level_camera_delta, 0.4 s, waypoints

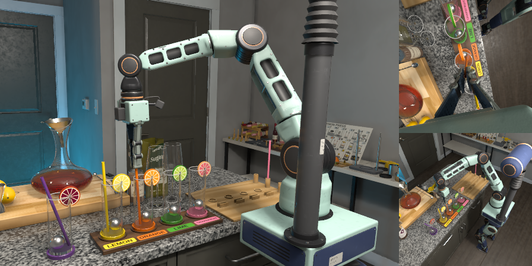R -185 248 980, 5 100 2, 56 -1 -83, 7. Base. Camera 1397, 0 16 99, 100 -2 0

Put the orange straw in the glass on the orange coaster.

R499502501502500501517 B500500500
